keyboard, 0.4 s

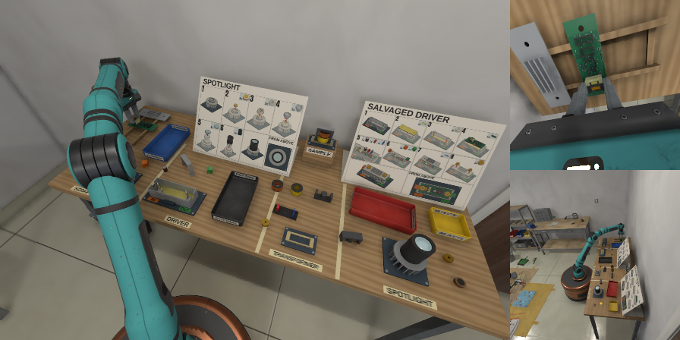R -539 628 908, 0 100 0, -30 0 -95, 30. Base. Camera 674, 2 73 69, 100 -2 0

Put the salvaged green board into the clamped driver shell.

> d3 r21 s4 x30
